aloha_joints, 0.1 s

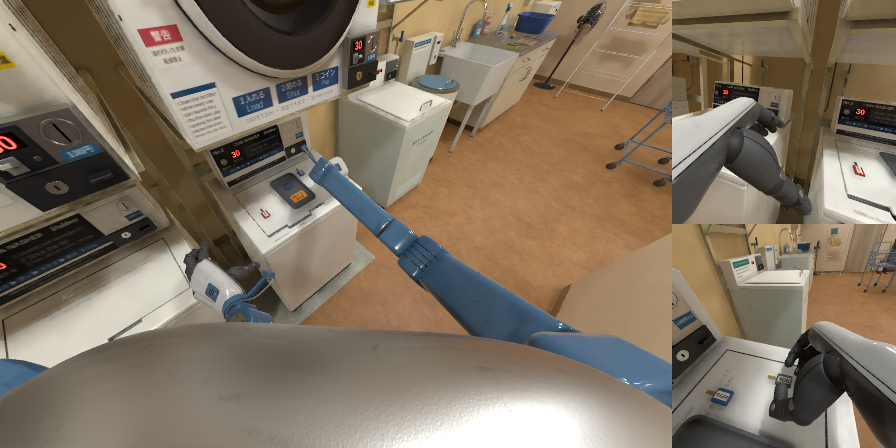R joints 47 -1 -50 64 -9 -67 111, 955 103 40, 45 42 -79, 69 -73 0, 19, tips 24 38 154, 24 96 155, 9 62 104, -14 57 93, -30 55 84. L joints -32 16 -18 142 112 75 -66, 467 350 106, 78 19 -59, -10 -90 -41, 136, tips 21 15 175, 30 -148 177, 6 -149 178, -18 -150 173, -40 -147 146. Torso joints 393. Camera 132 6 708, 63 3 -78, 5 -100 0
[-0.555, 0.276, -0.308, 2.474, 1.960, 1.309, -1.157, 1.00, 0.021, 0.015, 0.175, 0.030, -0.148, 0.177, 0.006, -0.149, 0.178, -0.018, -0.150, 0.173, -0.040, -0.147, 0.146, 0.815, -0.026, -0.875, 1.120, -0.149, -1.175, 1.937, 0.14, 0.024, 0.038, 0.154, 0.024, 0.096, 0.155, 0.009, 0.062, 0.104, -0.014, 0.057, 0.093, -0.030, 0.055, 0.084, 0.393]

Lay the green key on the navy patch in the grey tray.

[-0.555, 0.276, -0.308, 2.473, 1.960, 1.309, -1.157, 1.00, 0.021, 0.015, 0.175, 0.030, -0.148, 0.177, 0.006, -0.149, 0.178, -0.018, -0.150, 0.173, -0.040, -0.147, 0.146, 0.815, -0.027, -0.877, 1.103, -0.154, -1.152, 1.938, 0.16, 0.024, 0.036, 0.155, 0.024, 0.097, 0.157, 0.009, 0.062, 0.106, -0.014, 0.057, 0.094, -0.030, 0.056, 0.085, 0.393]
